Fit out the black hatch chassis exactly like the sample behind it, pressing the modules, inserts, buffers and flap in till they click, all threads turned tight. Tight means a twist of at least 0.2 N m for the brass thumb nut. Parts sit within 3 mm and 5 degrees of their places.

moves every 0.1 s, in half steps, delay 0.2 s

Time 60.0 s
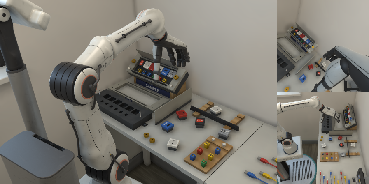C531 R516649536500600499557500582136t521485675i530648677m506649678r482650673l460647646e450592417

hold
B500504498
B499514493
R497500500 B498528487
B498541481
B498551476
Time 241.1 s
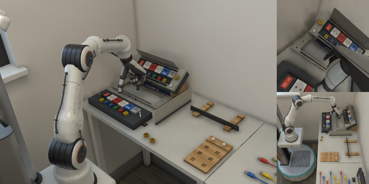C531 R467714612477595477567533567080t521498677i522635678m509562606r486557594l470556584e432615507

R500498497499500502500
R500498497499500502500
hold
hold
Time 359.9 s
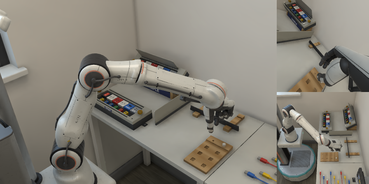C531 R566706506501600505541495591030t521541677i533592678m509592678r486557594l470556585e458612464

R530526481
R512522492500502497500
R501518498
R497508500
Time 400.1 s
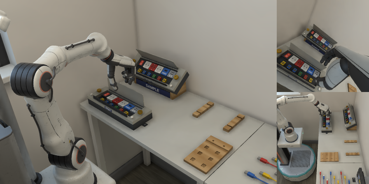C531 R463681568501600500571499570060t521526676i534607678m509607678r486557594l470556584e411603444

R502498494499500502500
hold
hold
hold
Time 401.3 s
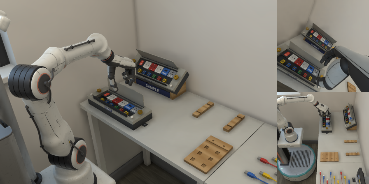C531 R464681567500600500571500570060t521526676i534607678m509607678r486557594l470556584e410603443

done
